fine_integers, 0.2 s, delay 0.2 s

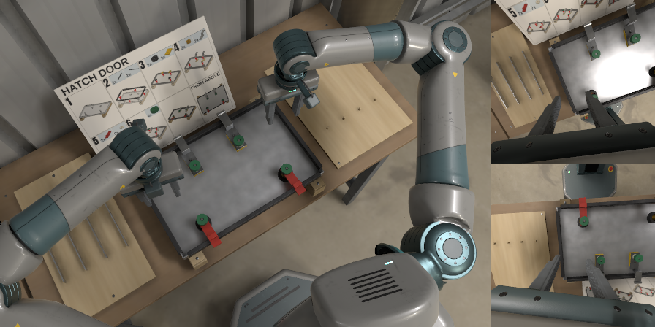R 531 -203 196, 1 0 -100, 21 98 0, 60. L 502 155 201, 0 0 -100, -22 -98 0, 58. Base. Camera 139 155 1169, 31 -20 -93, -53 -85 0
53096,-20320,19626,3260,31184,42,6009,50197,15486,20137,31184,-3484,-5,5757,0,0,0

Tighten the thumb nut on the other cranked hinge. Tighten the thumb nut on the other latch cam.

51856,-23130,20719,32,31393,-75,6009,51862,16818,20808,31392,-8,-27,6057,-4,-4,-6
